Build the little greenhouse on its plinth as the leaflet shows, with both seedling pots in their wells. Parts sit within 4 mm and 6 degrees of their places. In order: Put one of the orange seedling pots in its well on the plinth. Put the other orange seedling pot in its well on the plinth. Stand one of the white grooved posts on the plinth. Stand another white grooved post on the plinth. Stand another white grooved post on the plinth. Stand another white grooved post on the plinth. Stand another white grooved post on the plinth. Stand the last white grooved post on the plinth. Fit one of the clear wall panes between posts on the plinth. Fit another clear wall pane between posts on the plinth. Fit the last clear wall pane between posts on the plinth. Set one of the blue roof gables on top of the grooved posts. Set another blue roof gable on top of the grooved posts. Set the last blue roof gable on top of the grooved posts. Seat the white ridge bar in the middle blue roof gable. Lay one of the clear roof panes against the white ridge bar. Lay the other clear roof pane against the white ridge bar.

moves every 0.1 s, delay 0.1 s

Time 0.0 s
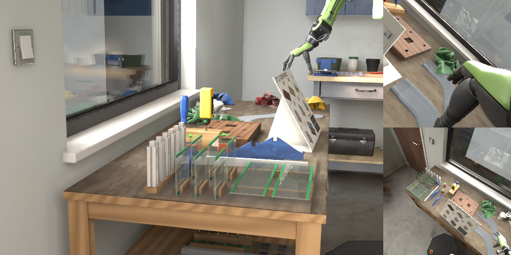C511 R626558865500600500400500499096t515488623i521606624m504606625r487607622e686459906

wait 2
Ri501500500r500489501
Ri502500500m501500500r500458494
Rm502500500r502436467
Rm502500500r503449447
Ri501500500r502477457
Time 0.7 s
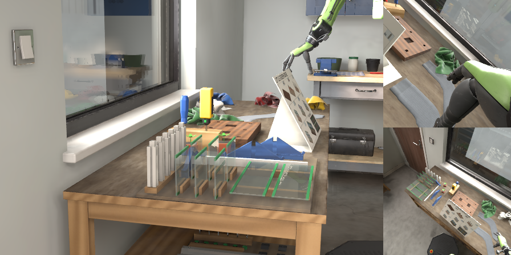C511 R626558865500600500400500499096t515488623i523605624m505606625r488550603e686459906

Rr501496479
Rr500499493
Rr500500495
Rr500501496 B496500503
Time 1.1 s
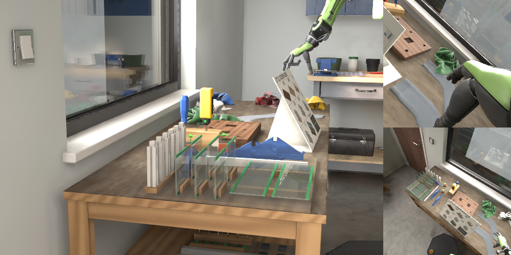C511 R626558865500600500400500499096t515488623i524605624m506606625r490539569e686459906

B486500511
B473499523
R503498499 B461499534
B451498541
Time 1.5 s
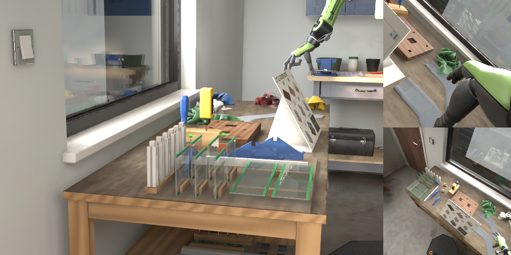C511 R629559861500600500400500494096t515488623i524605624m506606625r490540566e688458904

B443498547
B438497551
B436497553
B439497551
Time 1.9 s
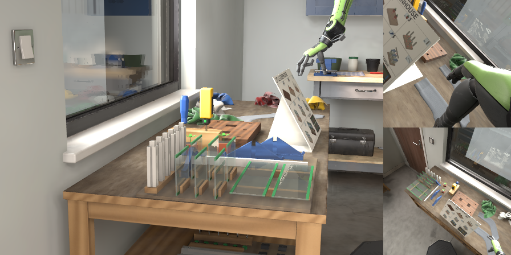C511 R644558850500600500402500480096t515488623i524605624m506606625r490540566e695458901

B444498546
B452498539
B462499532
B474499521
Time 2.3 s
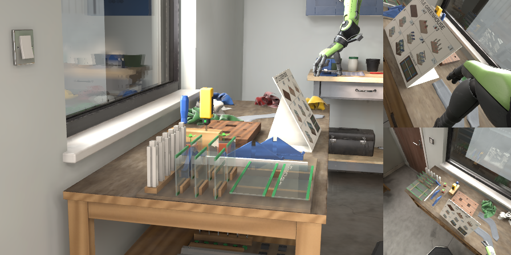C511 R658558841500600500405500467096t515488623i524605624m506606625r490540566e702458899

B488499510
B498500505
R497502499 B501500510
B501500520
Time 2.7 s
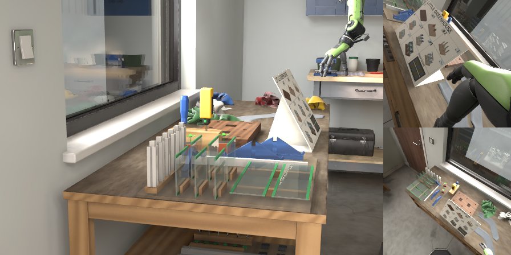C511 R661558839500600500407500464096t515488623i524605624m506606625r490540566e702459898

B500500530
B500500538
R501499499 B500500546
B500500554
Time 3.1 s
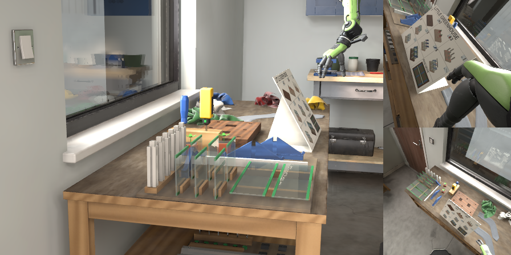C511 R657558829500600500410500456096t515488623i524605624m506606625r490540566e690459889

B500500561
B500500566
B500500571
R501499499 B500500575
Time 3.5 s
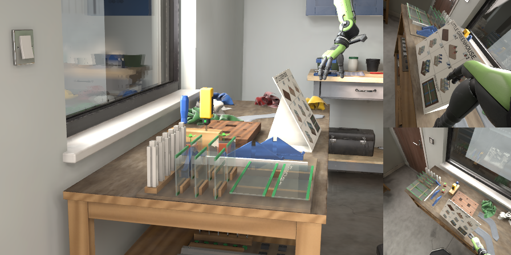C511 R651558806500600500420500440096t515488623i524605624m506606625r490540566e673459871

B500500579
B500500582
B500500583
B500500583
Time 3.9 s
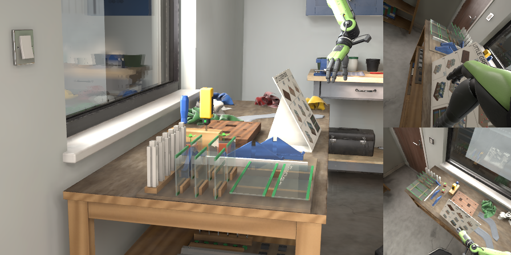C511 R651558776500600500437500423096t515488623i524605624m506606625r490540566e656458844

B500500582
B500500580
B500500577
B500500574
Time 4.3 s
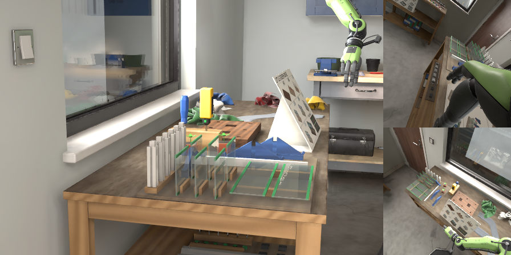C511 R658558747500600500457500410096t515488623i524605624m506606625r490540566e646458814

R500500500 B500500569
B500500563
B500500556
B500500550
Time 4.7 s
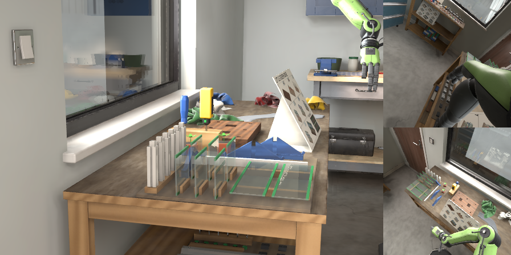C511 R669558724500600500476500403096t515488623i524605624m506606625r490540566e644458789

B500500542
B500500534
B500500525
R500500501 B500500516
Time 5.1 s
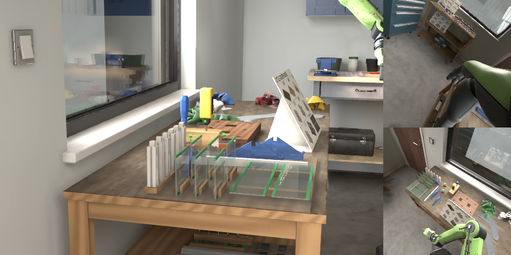C511 R677558713500600500487500401096t515488623i524605624m506606625r490540566e645458778

hold
B503500500
B508500497
B514500495
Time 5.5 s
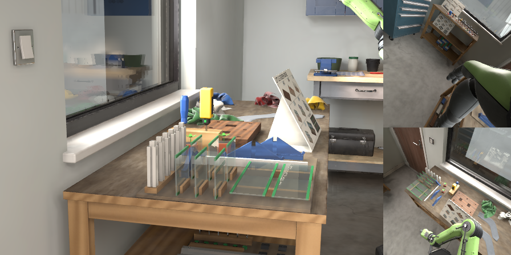C511 R679558710500600500490500401096t515488623i524605624m506606625r490540566e645459773

R500501498 B520499493
B526499491
B531499491
B537499491
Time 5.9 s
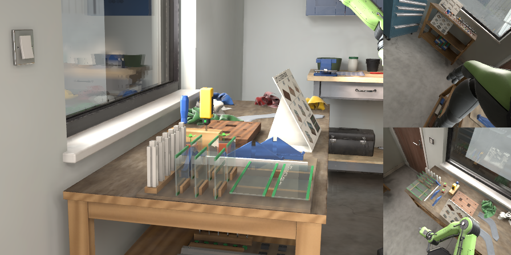C511 R676558703500600500487500401096t515488623i524605624m506606625r490540566e643459767

B542499489
B547499487
B552499484
B556499483
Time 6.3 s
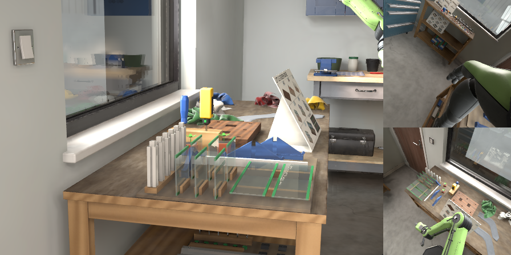C511 R670558689500600500483500401096t515488623i524605624m506606625r490540566e640459752

B560499482
B563499480
B566499479
B569498478
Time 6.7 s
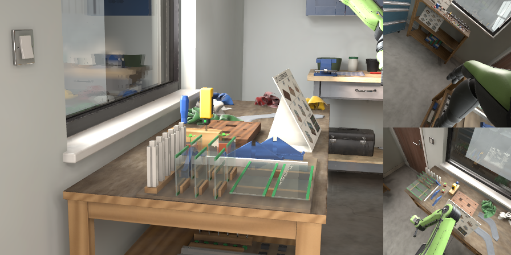C511 R661558669500600500478500403096t515488623i524605624m506606625r490540566e634459734

B571498477
B572498478
B574499479
B575498478
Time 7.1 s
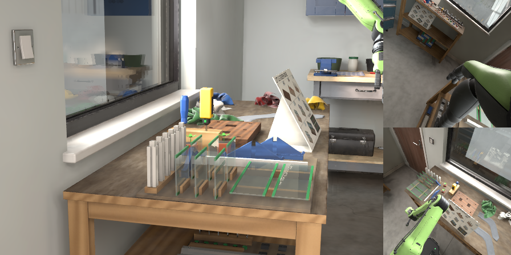C511 R650558649500600500472500404096t515488623i524605624m506606625r490540566e629459718

B574498476
B574498477
R499500501 B573498478
B572498478
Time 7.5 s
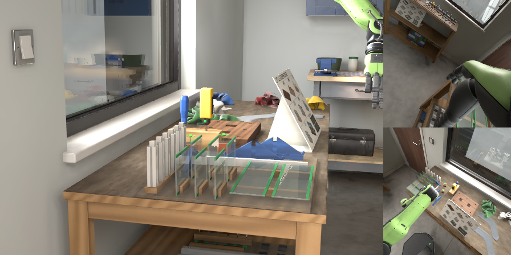C511 R636558626500600500465500406096t515488623i524605624m506606625r490540566e619459697

R500500500 B570499479
B568499480
B565499479
B561499480
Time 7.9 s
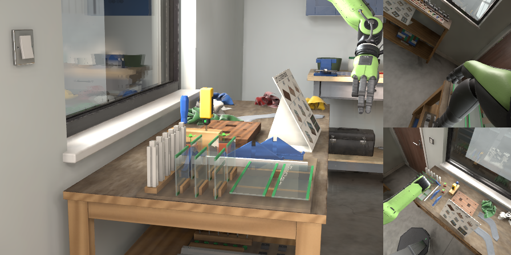C511 R620558603500600500458500409096t515488623i524605624m506606625r490540566e607459673

B557499481
B554499483
B550499485
B544499486
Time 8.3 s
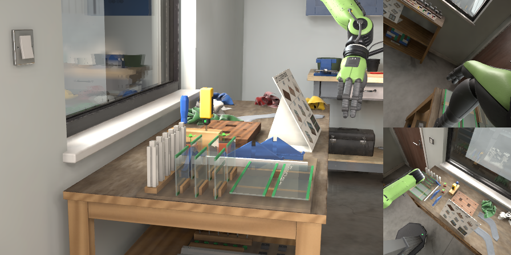C511 R606558588500600500453500412096t515488623i524605624m506606625r490540566e598459658

B539499488
B534499490
B529499492
B523499494
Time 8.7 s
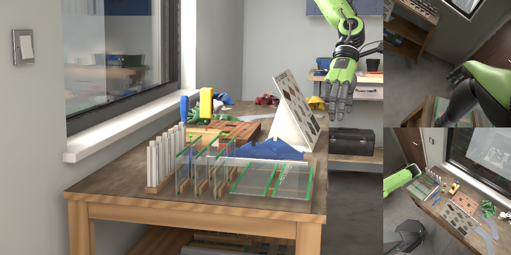C511 R597558578500600500450500413096t515488623i524605624m506606625r490540566e592459649

B517500497
B511500498
hold
hold
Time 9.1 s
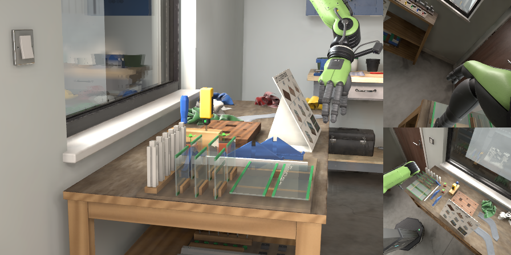C511 R594559573500600500449500414096t515488623i524605624m506606625r490540566e590459646

hold
hold
hold
hold
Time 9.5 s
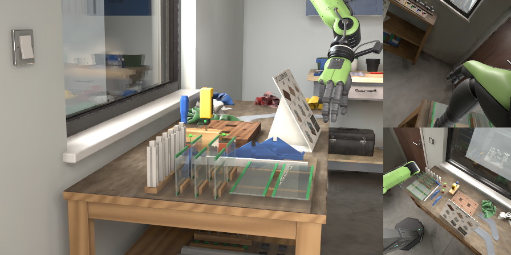C511 R594558574500600500449500414096t515488623i524605624m506606625r490540566e590459646

hold
hold
R490505504500503500500t500506501i500490501m500493500
R478510509500506500500t500512501i500485501m500488500
